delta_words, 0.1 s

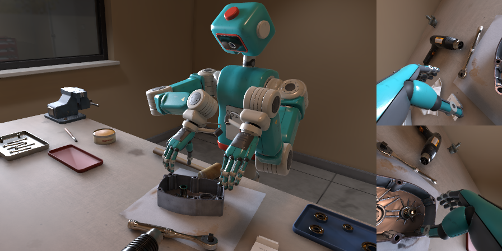R -12 334 633, 0 100 0, -74 0 -67, 48, tips 9 2 82, 14 60 83, 2 60 83, -8 60 81, -18 60 72. L 98 291 510, 0 100 0, 63 0 78, 63, tips 10 8 81, 14 -69 82, 3 -70 83, -8 -70 80, -19 -69 68. Camera 432, 1 34 94, 100 -2 0

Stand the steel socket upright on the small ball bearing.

R left 12 up 21 away 10 open 2t500499500i500501500m500501500r500501500l500503499 L right 0 tipaway 0
